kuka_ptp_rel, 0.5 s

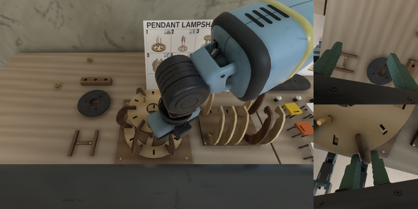R joints 135 17 -108 127 98 -69 75, 322 -37 157, 0 0 -100, 51 -86 0, 19. L joints 142 76 -100 119 -85 110 -46, 395 426 279, -2 21 -98, 100 5 -1, 76. Torso joints 419. Base. Head 0 57. Camera 177 0 533, 54 0 -84, 0 -100 0

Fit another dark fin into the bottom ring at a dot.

R: PTP_REL {A1 4.27, A2 2.91, A3 5.65, A4 -0.06, A5 7.74, A6 -4.43, A7 -2.70}
R: GRIP(21.8)
